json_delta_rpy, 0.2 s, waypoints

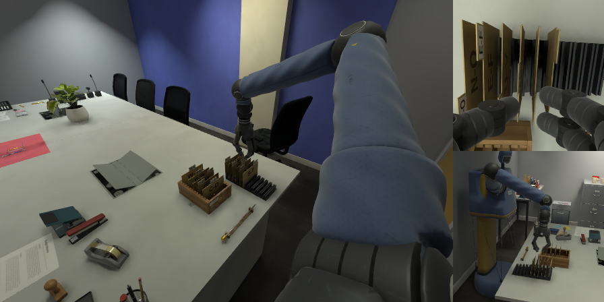R 668 -738 952, -4 0 -100, -100 -8 4, 19, tips 0 -21 176, 15 21 178, -15 20 178. Base. Head -44 31. Camera 120 -72 1489, 61 -60 -52, -70 -72 0

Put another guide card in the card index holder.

{"arm": {"position": {"x": -22.5, "y": -48.2, "z": -6.0}, "rotation": {"roll": 0.0, "pitch": 0.0, "yaw": 0.5}, "thumb": {"thumb_x": 0.0, "thumb_y": -0.1, "thumb_z": 0.0}, "index": {"index_x": 0.0, "index_y": 0.3, "index_z": 0.2}, "middle": {"middle_x": 0.0, "middle_y": 0.1, "middle_z": 0.0}}, "base": {"forward": -0.1, "left": -0.1, "turn_left": 0.0}, "head": {"pan": 0.1, "tilt": 0.0}}
